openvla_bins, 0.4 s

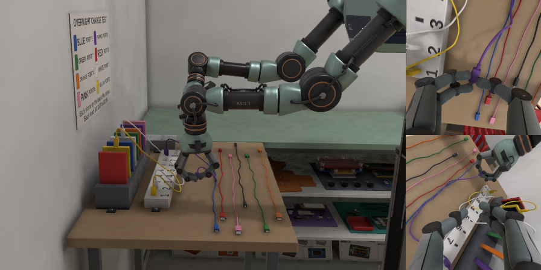R -36 -40 1444, -8 86 -50, -59 -45 -67, 19, tips 0 -19 146, 12 18 147, -12 18 147. L -17 125 1266, 2 92 39, 99 -8 15, 5, tips 0 12 129, 12 -12 131, -12 -7 130. Base. Camera 1398, 1 -96 -27

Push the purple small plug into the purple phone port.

117 133 115 128 128 128 40 128 128 128 128 128 128 128 128 128 126 95 164 180 114 112 0 128 128 128 128 128 128 128 128 128 128 128 128
